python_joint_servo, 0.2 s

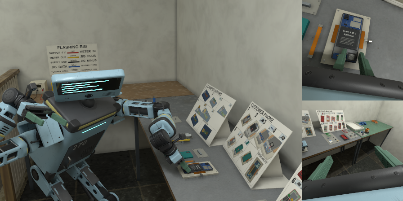R joints 57 86 49 138 -91 88 22, 376 -377 1171, 95 6 -30, 17 -92 35, 110. L joints 130 11 -96 76 -120 100 109, 664 111 835, 42 45 -79, 72 -70 -1, 32. Torso joints 264. Base. Camera 1225 -974 1540, -55 79 -29, 83 56 -3
right.servo_j([0.994, 1.494, 0.857, 2.409, -1.588, 1.533, 0.380])
right.gripper.move(0.110)
left.servo_j([2.261, 0.185, -1.675, 1.327, -2.103, 1.740, 1.900])
left.gripper.move(0.032)
torso.move(0.264)
base.move(0.000, 0.000, 0.000)

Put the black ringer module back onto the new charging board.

left.servo_j([2.261, 0.185, -1.674, 1.328, -2.102, 1.739, 1.898])
left.gripper.move(0.034)
